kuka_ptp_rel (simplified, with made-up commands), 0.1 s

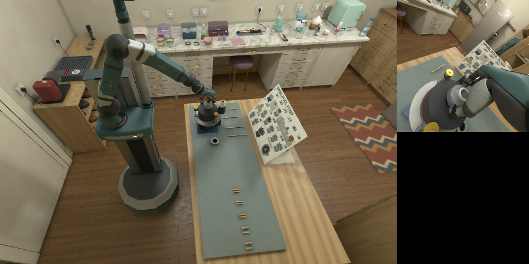R joints -97 19 113 11 0, -21 542 1096, 0 0 -100, -12 99 0, 35, tips 15 12 124, 15 79 126, 6 45 64. Torso joints 720. Base. Camera 852 393 1921, -62 6 -78, 11 99 0

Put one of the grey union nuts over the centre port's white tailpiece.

GRIP(37.1)
SET_thumb({thumb_x -8.1, thumb_y 1.8, thumb_z 0.0})
SET_index({index_x 8.3, index_y -2.5, index_z -0.1})
